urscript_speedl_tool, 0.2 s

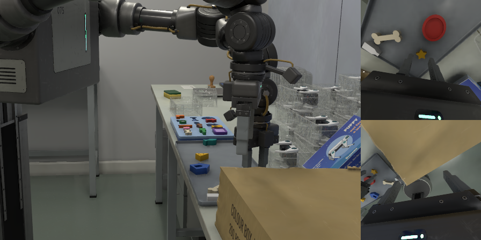R 130 248 925, 0 100 0, -22 0 -98, 110. L 194 400 1183, 0 100 0, 83 0 56, 40. Camera 452, 0 22 98, 100 -2 0

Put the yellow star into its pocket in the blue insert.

speedl(in_tool([0.000, 0.000, 0.000, 0.00, 0.00, 0.00]), a=5) # right
rq_move(0) # right
speedl(in_tool([-0.001, 0.001, 0.048, 0.00, 0.00, 0.00]), a=5) # left
rq_move(162) # left
